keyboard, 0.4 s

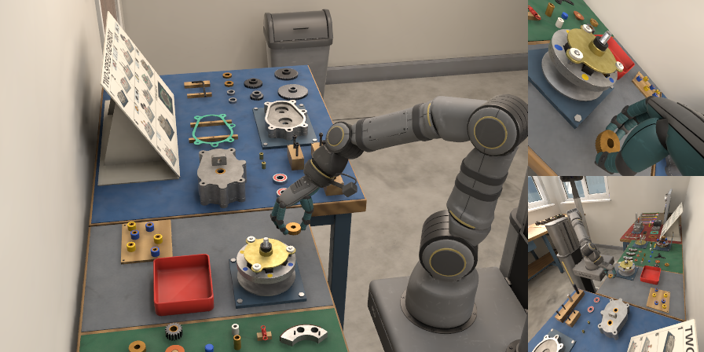R 51 935 1183, 0 100 -1, -98 0 -17, 25, tips 13 20 104, 20 57 105, 5 57 105. Base. Camera 979, -1 56 83, 100 1 0

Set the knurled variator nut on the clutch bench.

> f14 x15 thumb 1 3 -1 index -1 -1 0 middle 0 -1 -1
